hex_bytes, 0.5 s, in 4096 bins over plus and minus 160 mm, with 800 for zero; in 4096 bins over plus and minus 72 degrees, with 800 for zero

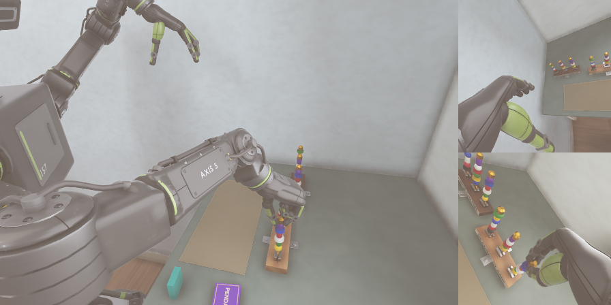R 98 405 446, 0 100 0, 97 0 24, 6, tips 13 36 124, 24 55 125, 6 58 125, -10 40 59, -21 40 54. L -153 105 758, 0 100 0, -97 0 -24, 96, tips 15 12 123, 21 -106 124, 4 -106 125, -13 -107 122, -28 -104 102. Base. Camera 544, -2 47 88, 100 4 0

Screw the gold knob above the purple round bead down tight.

8058097FD7F280095EFFF81D8477D47FA7E17E38067DF7EC7F580E7DC7F88167E37F47FE802800800800000800800800800800800800800800800800800800800800800800800
